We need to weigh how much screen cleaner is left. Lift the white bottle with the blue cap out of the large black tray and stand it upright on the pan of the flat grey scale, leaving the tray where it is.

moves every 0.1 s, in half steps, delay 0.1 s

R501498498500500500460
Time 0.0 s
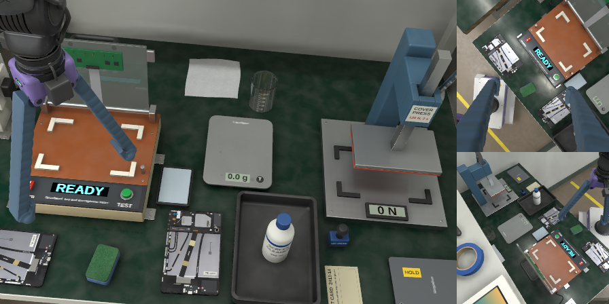C554 R444716388500600500576500566190e435530315

R514498498500500500460
R534500499500500500460
R557500496500500500460
R575502496
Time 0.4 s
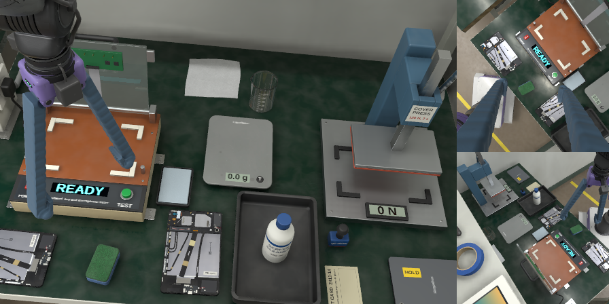C554 R449716388500600500575500566143e437531315

R588502493
R598502494
R600502495
R602502496
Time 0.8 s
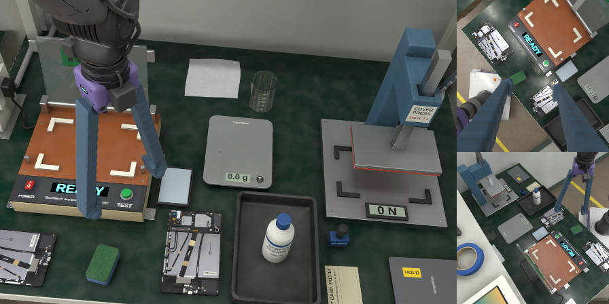C554 R468717386499600500575501566118e446532315

R601504493
R601504493
R601504493
R602502496
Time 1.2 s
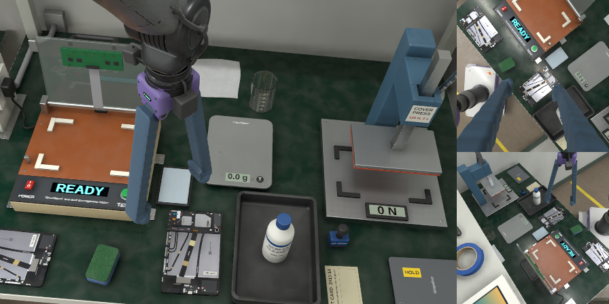C554 R490718385498600500575501566118e458535316

R602504496
R601502493
R600504495
R602504496
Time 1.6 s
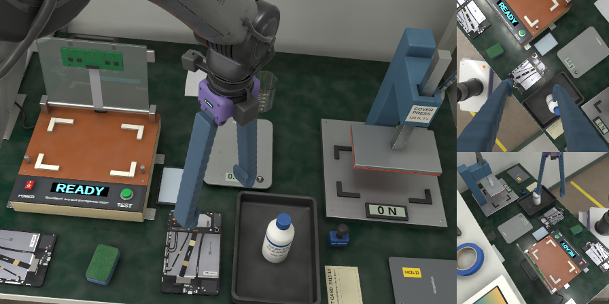C554 R512719384499600500575501566118e470539317

R600510495
R600512495
R589518494
R575524496
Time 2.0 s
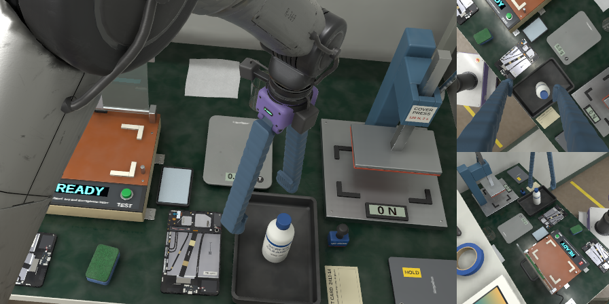C554 R534722383499600500575501566118e482545318

R553528496
R528528498
R512520499
hold
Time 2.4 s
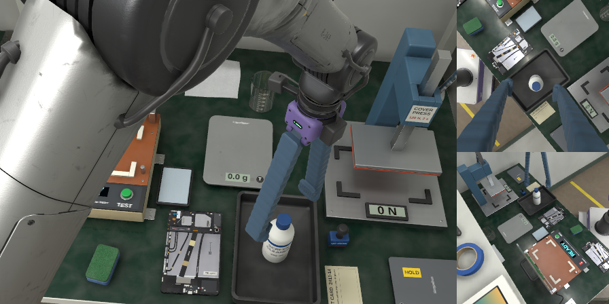C554 R544728382499600500575501566118e490551321

hold
R500496500500500500500
R500498500
hold
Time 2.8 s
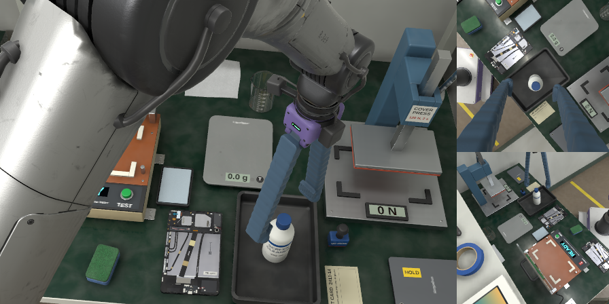C554 R544728383500600500575500566118e491552321

R500508500
R502526501
R504550502
R504566502
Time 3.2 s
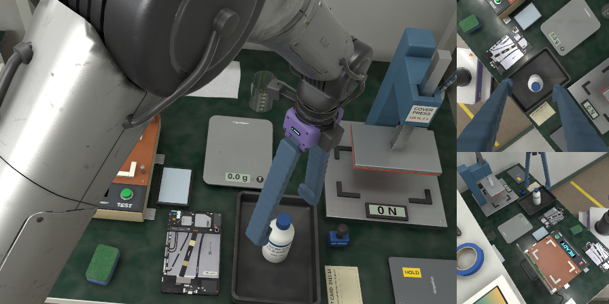C554 R544733383500600500575500566118e492553322

R504576500
R504578500
R503572499
R500560500501500498460
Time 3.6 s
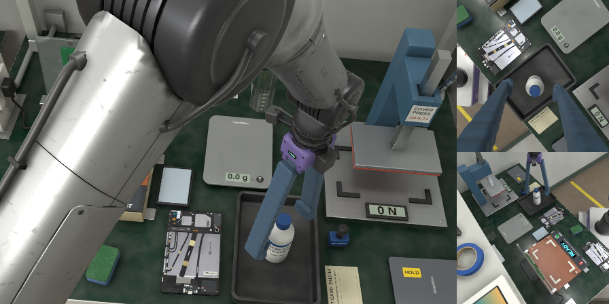C554 R545750383499600499575501566118e497562328

R500544500501500498460
R500528500503500499460
R499514497503500499479
hold
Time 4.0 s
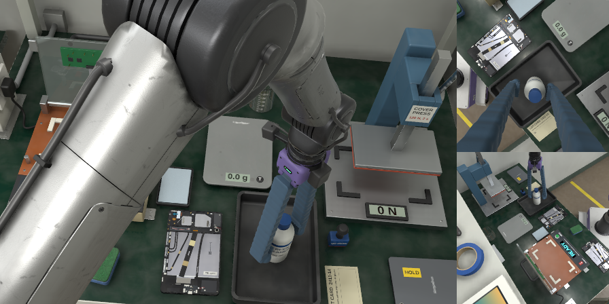C554 R545759383500600500575500566076e501569332

hold
R500498500500500500460
R500498500500500500460
R500498500500500500460
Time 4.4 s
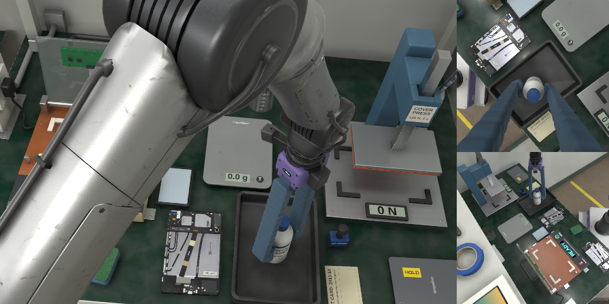C554 R545759383500600500575500566056e501569332

R500498500500500500490
R500498500500500500490
R500488500500500500490
R500472500
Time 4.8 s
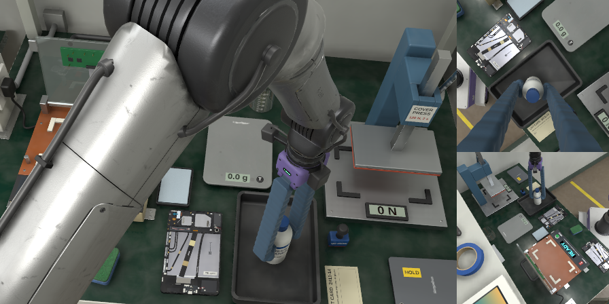C554 R545759383500600500575500566056e501569332

R500450500
R500434500
R500434500
R502446501
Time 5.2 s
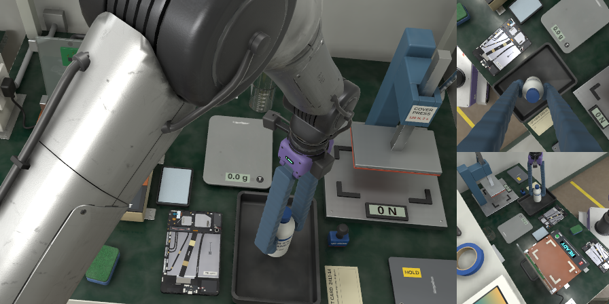C554 R545748383500600500575500566056e498563329

R502466501
hold
hold
R499498502
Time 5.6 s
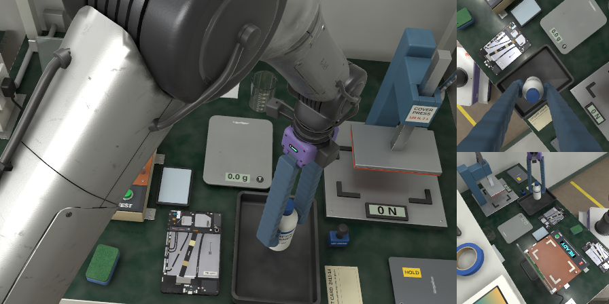C554 R545743383500600500575500566056e496559326

R493496519
R488496543
R483496567
R479496585
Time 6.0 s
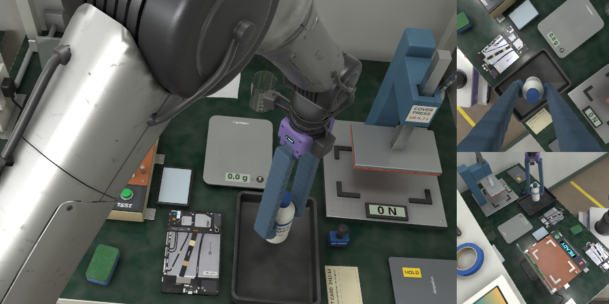C554 R543742389500600500575500566056e495561329

R477496595
R474496601
R475496603
R475496603
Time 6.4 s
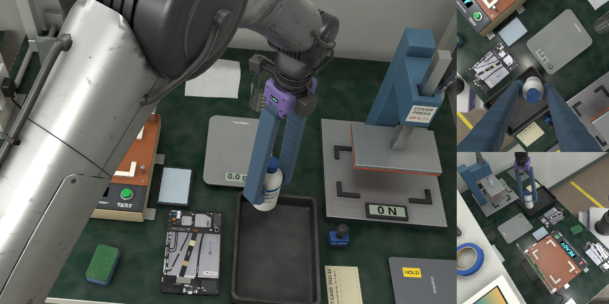C554 R538742410500600498575501566056e491569340

R475496603
R475496603
R475498603
R476502601
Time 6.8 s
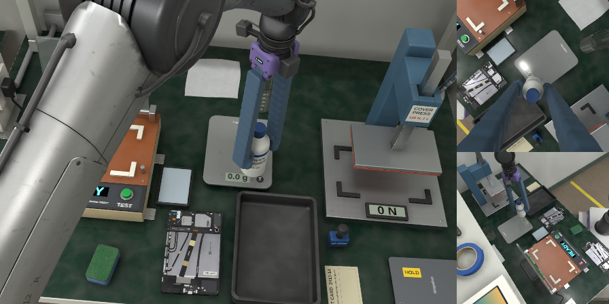C554 R532742433500600498575501566056e487580352

R475512599
R476526591
R484540566
R493546539
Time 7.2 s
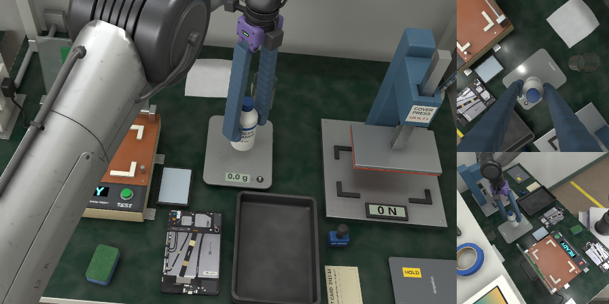C554 R527746453500600498575502566056e484597364

R497536516
R500522504
R501508498
hold
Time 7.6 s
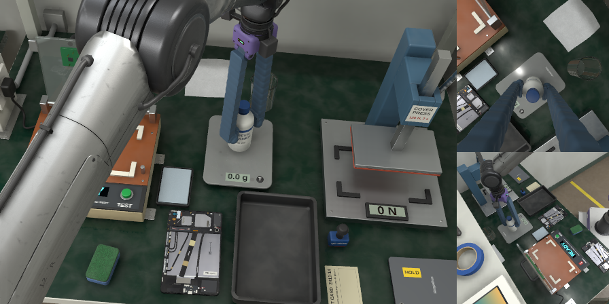C554 R526754456500600500575500566056e484605367

hold
hold
hold
hold
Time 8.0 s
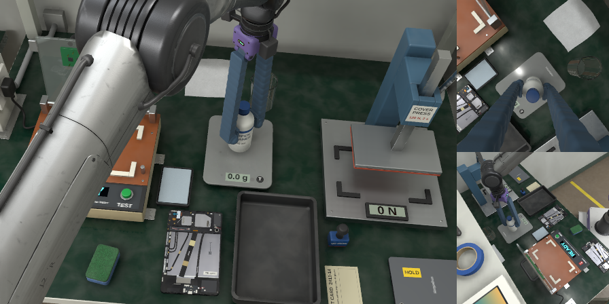C554 R526754456500600500575500566056e484604367

hold
R501494498
hold
hold
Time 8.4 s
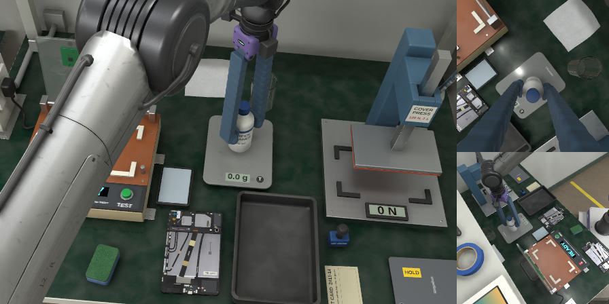C554 R526754456500600500575500566056e484604367

hold
hold
R501500498
R501504498
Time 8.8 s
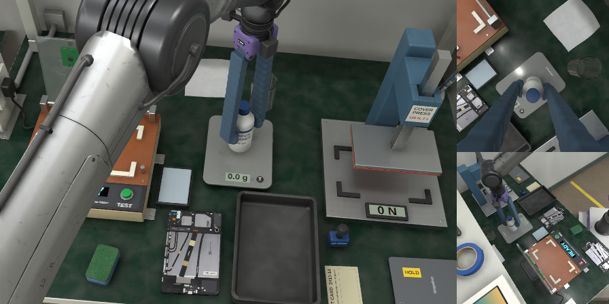C554 R526754456500600500575500566056e484604367

R500506500
R498506499
R498506499
R501496498
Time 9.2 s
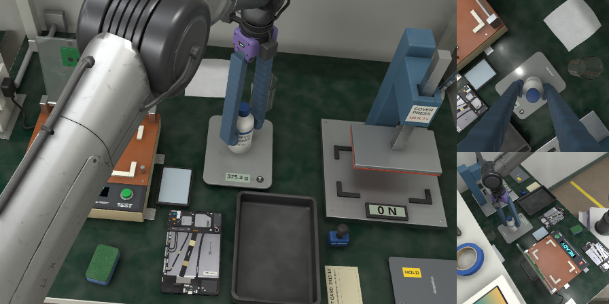C554 R526755456500600500575500566056e484605367

hold
hold
hold
R500496500
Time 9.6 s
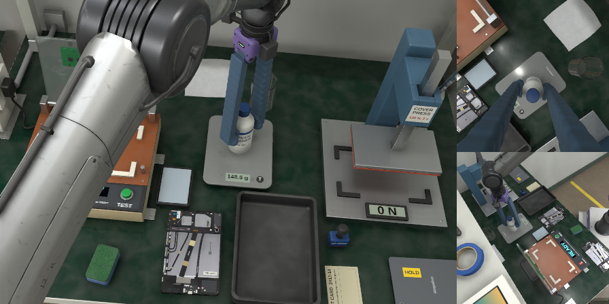C554 R526755456500600500575500566056e484605367

hold
R500498500500500500518
hold
hold
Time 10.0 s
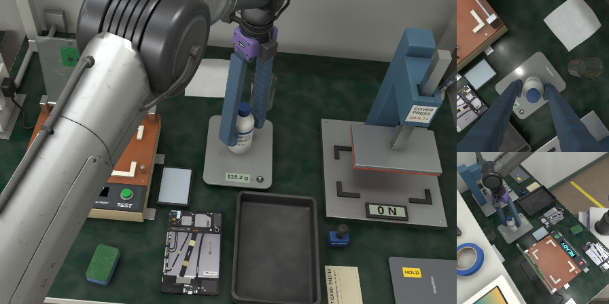C554 R526755456500600500575500566072e484605367

hold
R501490498500500500540
R501472498500500500540
R500450500500500500528
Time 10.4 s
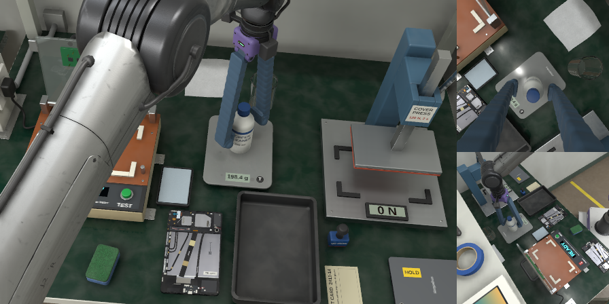C554 R526754456500600500575500566103e484605367

R500428500
R499416497500500500500
R501410498
R501412498
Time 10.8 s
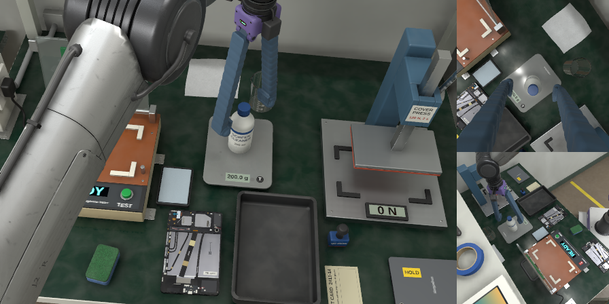C554 R526739456500600501575499566118e483597364

R500418500
R500422500
R500436500
R500456500
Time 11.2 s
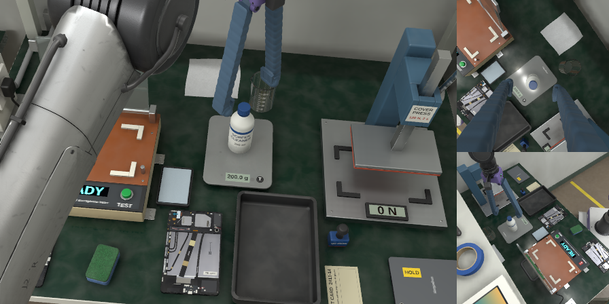C554 R526721456500600501575499566118e481590361

R500478500
hold
hold
hold
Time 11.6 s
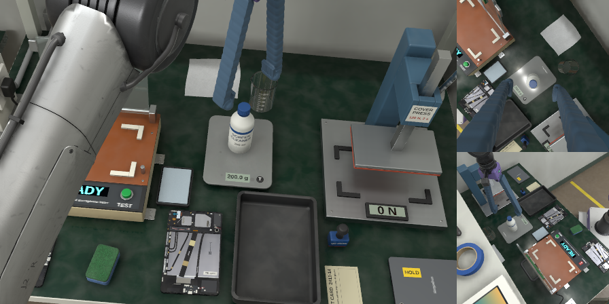C554 R526718456500600500575500566118e481589361

hold
R501496498
hold
hold
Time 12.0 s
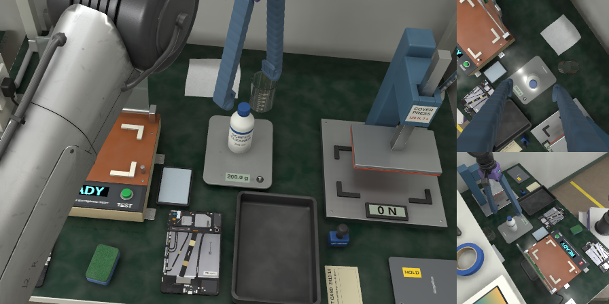C554 R526718456500600500575500566118e481589361

hold
hold
hold
hold
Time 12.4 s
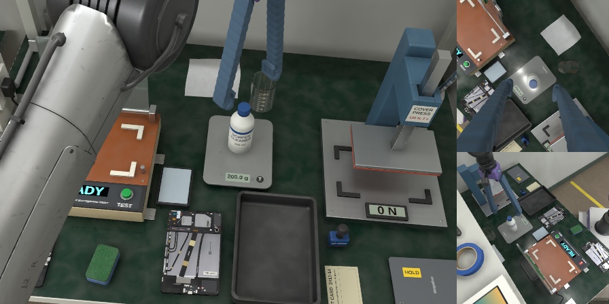C554 R526718456500600500575500566118e481589361

hold
hold
hold
hold
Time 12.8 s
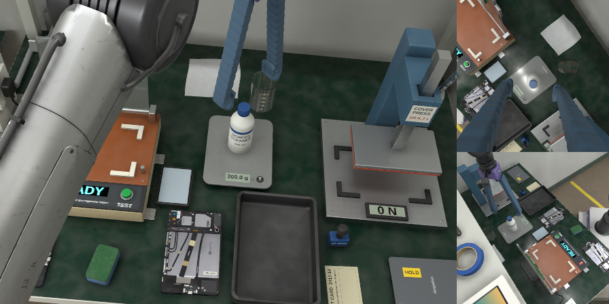C554 R526718456500600500575500566118e481589361

done
